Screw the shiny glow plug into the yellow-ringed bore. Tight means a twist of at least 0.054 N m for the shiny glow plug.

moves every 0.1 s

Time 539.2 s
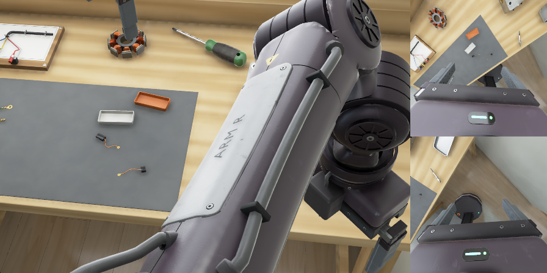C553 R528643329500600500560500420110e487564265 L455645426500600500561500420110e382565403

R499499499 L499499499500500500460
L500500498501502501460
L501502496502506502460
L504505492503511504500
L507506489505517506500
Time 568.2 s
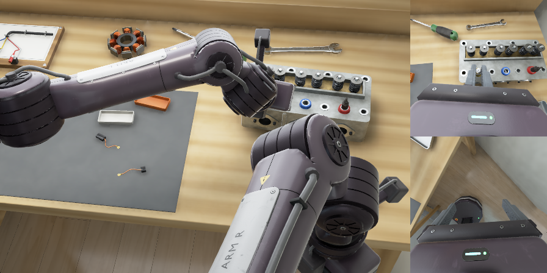C553 R529679329500600500560500420110e487601266 L520699432524574562594499465011e426649382

L498499498500522500500
L498499498500523500500
L498499498500524500500
L498499497500524500500
L498499497500523500500
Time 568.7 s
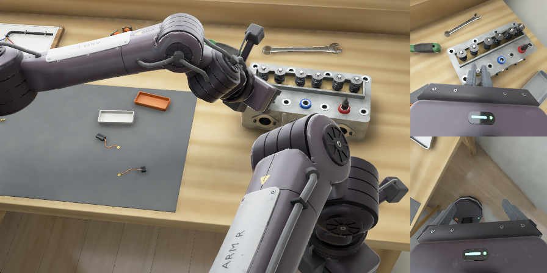C553 R529680329500600500560500420110e487601265 L520699432547574548572499431011e411654401

L497499497500523501500
L497499497501523501500
L497500497501523500500
L497500497500523501500
L497500497500523501500
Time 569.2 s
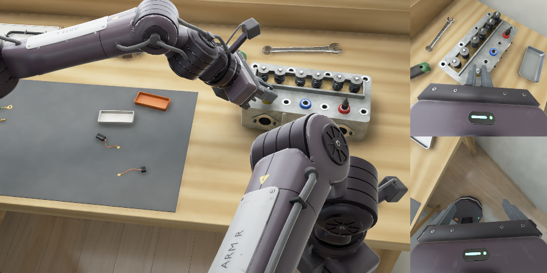C553 R528679329500600500560500420110e487601265 L521699431563574523535499406011e401655409

L497500497500524501500
L496500497500524501500
L496500497501523501500
L496500497501523501500
L496500498500521501500
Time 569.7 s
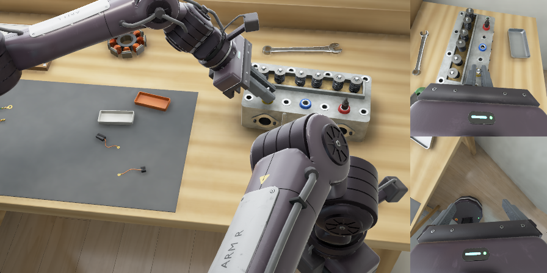C553 R528679329500600500560500420110e487601265 L521699430567574490486499401011e404651408

L496501498500515501500
L496501498501511501500e528484475
L496502498500510501500
L497499500501508500500
L497498500502507500500
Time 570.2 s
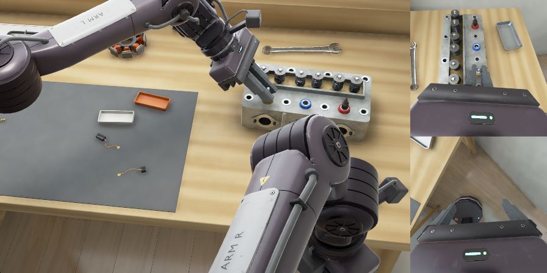C553 R529680329500600500560500420110e487601266 L521699429563574477466499406011e417644395

L496499499501507500500
hold
hold
hold
L496499500501499500513
hold
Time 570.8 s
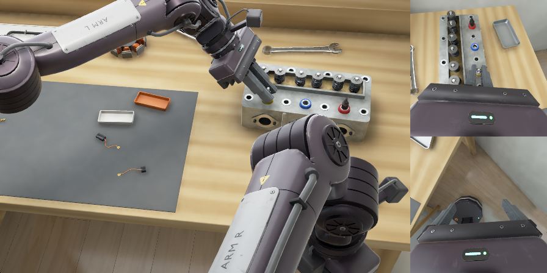C553 R528679329500600500560500420110e487601266 L521699429562574474461500408011e418644394

hold
hold
hold
hold
L497500497500497500500e494500508
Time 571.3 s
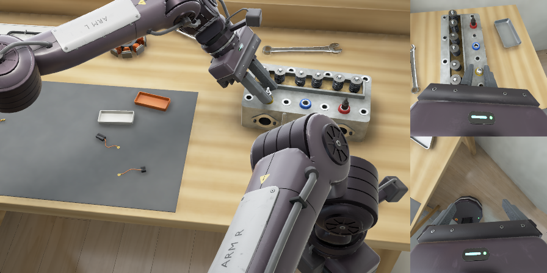C553 R528680329500600500561500420110e487601266 L521699430562574474462500408024e418644394

L497501496500491500500e481501521
L496500497500486500500e473506527
L497500499500482500500e473510525
L497500500500475500500
L498499499500469500500
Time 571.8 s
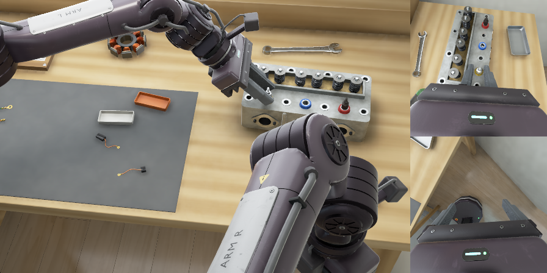C553 R528679329500600500560500420110e487601265 L520700430567574495492500400024e402647409

L499497500500465500500
L499498501500462500500
L499499500500461500500
L498500501500461500500
L497500501500461500500
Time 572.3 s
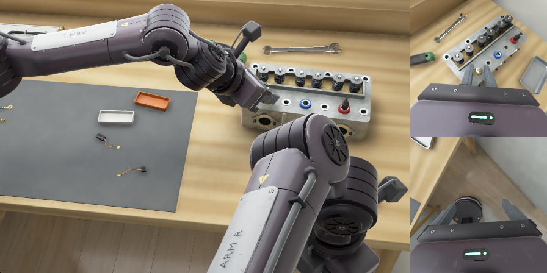C553 R528679329500600500560500420110e487601266 L520699431554574540560499420024e407650405

L497499501500461500500
L497498500501465500500
L497497500501470500500e540491443
L496498500500475500500e532492446
L495501499500481501476e522494455
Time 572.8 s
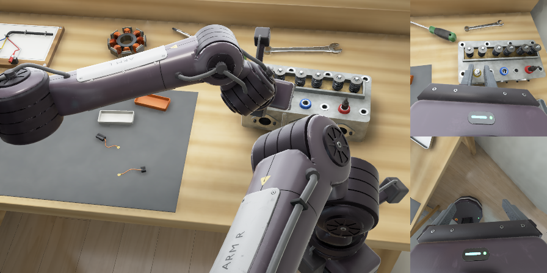C553 R529680329500600500560500420110e487601265 L520698432521574564595498470024e427647380

L493503498500489501500e512496472
L493502498500496501500e504499489
L496499500
hold
hold
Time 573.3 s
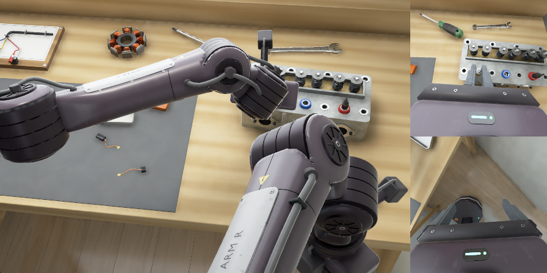C553 R528679329500600500561500420110e487601266 L519699432513574566598500480012e430646373

L497499500500501500500
L498499500500506499500e495506513
L498499499500511499500e487513529
L498499499500517499500
L498499499500521499500
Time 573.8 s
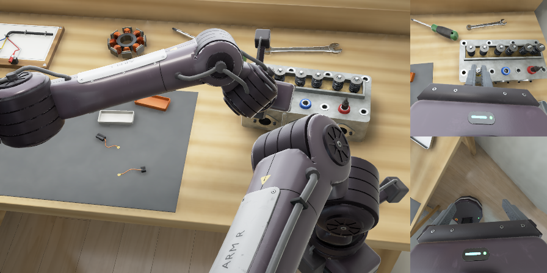C553 R529680329500600500560500420110e487601266 L520699432521574564595500469011e424650385

L498499499500523500500
L498499499500523500500
L498500498500524500500
L498500498501524500500
L498500498500523500500
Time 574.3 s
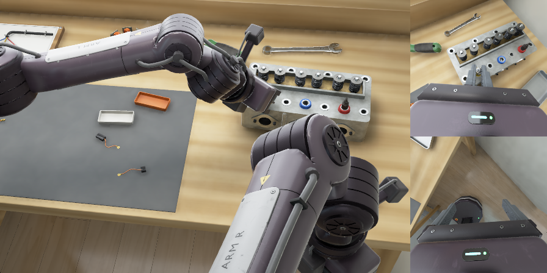C553 R528679329500600500560500420110e487601265 L520699431549574546569499428011e409655403

L498500498500523501500
L498500498500523501500
L498500498500523500500
L498500498501523500500
L497500498501523501500
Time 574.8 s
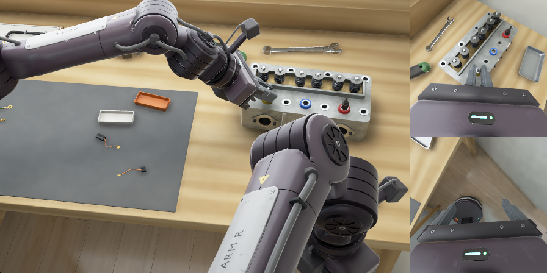C553 R528679329500600500560500420110e487601265 L521699431564574523535499406011e401655409

L497500498501524501500
L497500498500524500500e507488497
L497500498500523501500
L497501498501522501500
L497501497501520500500
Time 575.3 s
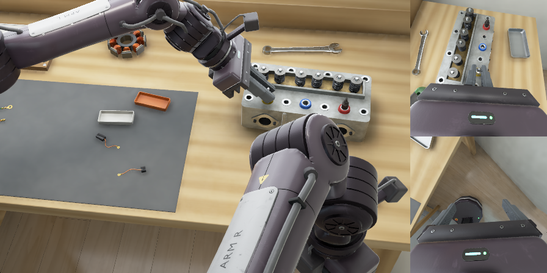C553 R528679329500600500560500420110e487601265 L521699430567574493491499400011e405649407

L497502497501516501500e532483472
L497502498501513501500
L497500499501511500500
L497499499501508500500
L497499499501505500500
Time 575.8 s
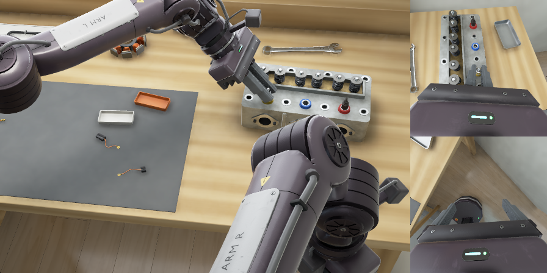C553 R529680329500600500560500420110e487601266 L521699429562574474462499407011e418644395

hold
hold
hold
L497499499500499500513
hold
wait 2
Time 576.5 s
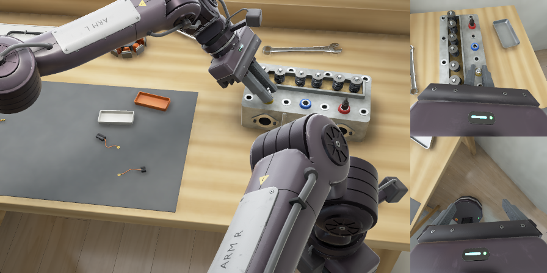C553 R528679329500600500560500420110e487601266 L521699430562574473461499408022e418644394

hold
L496499498
L496500498500498500500
L496501498500493500500e491500511
L497501498500488500500e477502524
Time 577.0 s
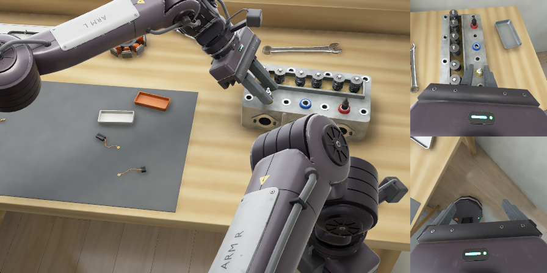C553 R528679329500600500560500420110e487601265 L521700430563574477466499406024e416643397

L496500498500486500500
L496499500500481500500
L497498500501474500500
L498498499501470500500
L499498499500466500500
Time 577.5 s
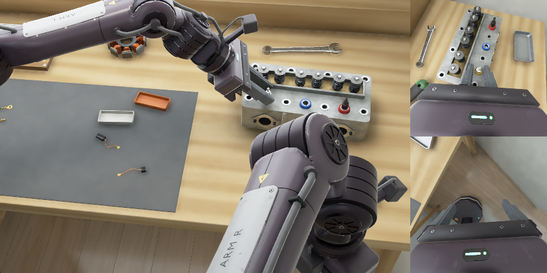C553 R528679329500600500560500420110e487601265 L520699431567574505508500400024e400650410

L500499500500462500500
L499500500500461500500
L498499501500461500500
L497499502500460500500
L498499501500461500500
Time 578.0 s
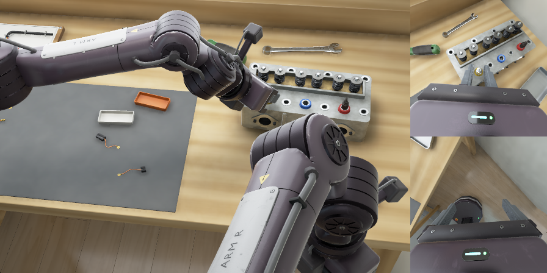C553 R528679329500600500560500420110e487601266 L520699432546574549574499433024e412652401

L498498500500465500500
L497498499501470500500e537490444
L495499499501476501500e528492451
L494501498500484501476e518493463
L493502498500492501500e509496480
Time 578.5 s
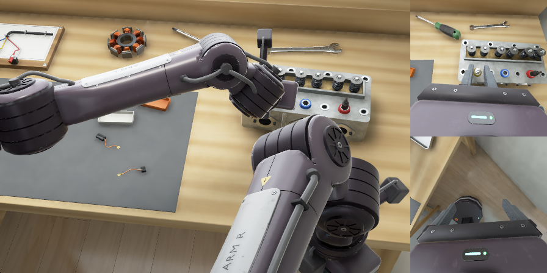C553 R529679329500600500560500420110e487601265 L520699432517574565597499476024e428647377

Le503500493
L496499500
hold
hold
L497499500500502500500
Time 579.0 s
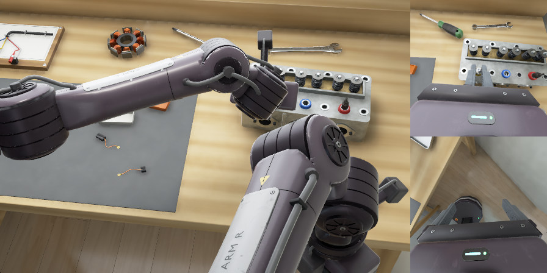C553 R528679329500600500560500420110e487601266 L519699432514574566598500480012e429647375

L498499500500508500500e492510518
L498499499500514499500
L498499500500519499500
L498499499500522500500
L498499499500523500500
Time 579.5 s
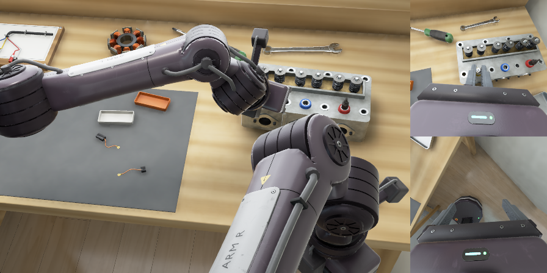C553 R529680329500600500560500420110e487601265 L520699432532574559588499453011e419654392

L498499499500523500500
L498499498500523500500
L498499498500523500500
L498500498500523500500
L498500498501523500500
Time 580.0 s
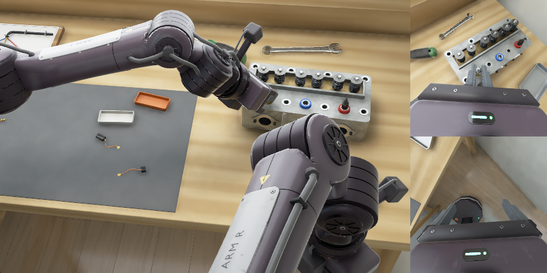C553 R528679329500600500560500420110e487601265 L520699431554574540560499420011e406657405

L498499498501524501500
L498499498500524501500
L498499498500523500500
L497499498501523500500
L497500498501523500500
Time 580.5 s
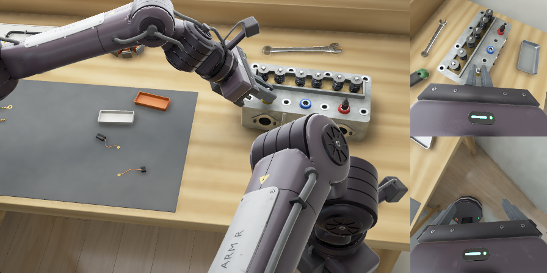C553 R528679329500600500560500420110e487601265 L521699430567574512519499402011e401656409

L497500498501523501500
L497500497501523501500
L497500498500522501500e525479483
Re499501505 L497500498500517501500
L497501498501511501500
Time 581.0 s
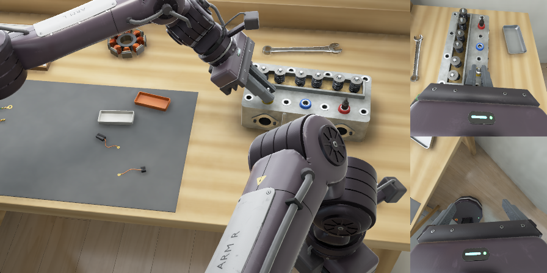C553 R528680329500600500560500420110e486601266 L521699430566574484478499402011e409647404

L497502498501509500500
L497500499501509500500
L498499499501509500500
L497499499501507500500
hold
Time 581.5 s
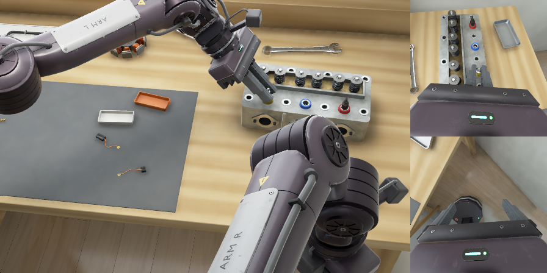C553 R528680329500600500560500420110e486601266 L521699429562574474462499408011e418644394

hold
hold
L497499499501500500513
hold
hold
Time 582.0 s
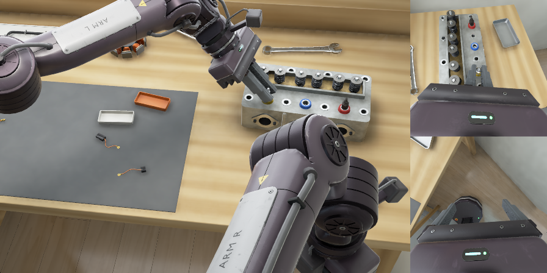C553 R528679329500600500560500420110e486601266 L521699429562574473461500408011e418644394

hold
hold
hold
L497499498500499500500
L497501498500494500500e490499510
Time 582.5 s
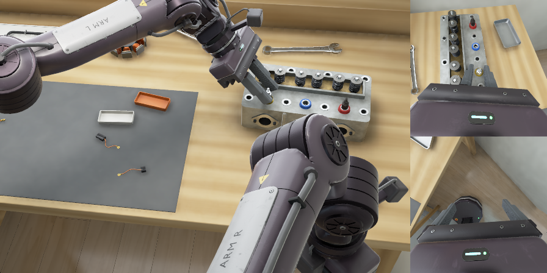C553 R528679329500600500560500420110e486601266 L521700430562574475463500407024e418644394

L496502498500488500500
L496500498500486500500
L496500499500481500500
L498499500500474500500
L498498500500470500500
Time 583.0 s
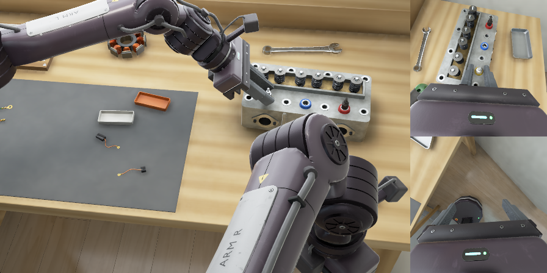C553 R528679329500600500560500420110e486600266 L520700430567574500501499400024e402649409

L499497499500466499500
L499498500500462499500
L498500501500461500500
L498500501500461501500
L498499501500461501500
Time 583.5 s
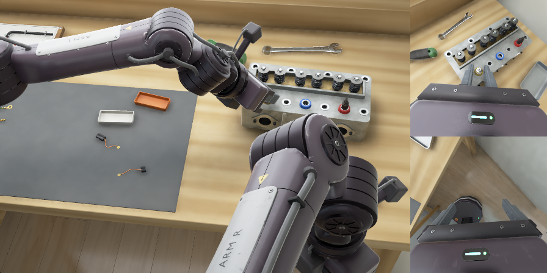C553 R528679329500600500560500420110e486600266 L520699431550574544567499426024e407653405

L498498501501461500500e545492455
L497498501501465500500
L497497500500470500500e539489444
L495499499500476500500e530491450
L493501498500482501476e521492460
